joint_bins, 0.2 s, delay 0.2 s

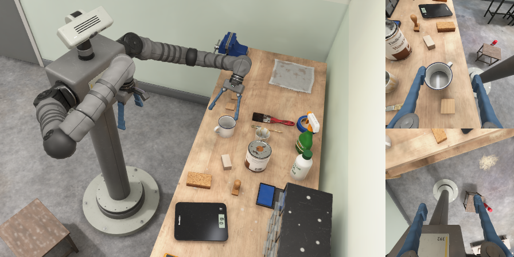R joints 115 33 -74 121 -102 129 -141, 327 -94 324, 0 0 -100, 16 -99 0, 124. L joints 43 51 -22 85 -119 119 -104, 552 309 115, 5 -70 -71, -100 -7 0, 124. Camera 1019 -750 1344, -33 55 -76, 84 55 3

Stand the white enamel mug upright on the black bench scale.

128 128 128 128 128 128 128 255 132 125 122 121 123 125 126 255
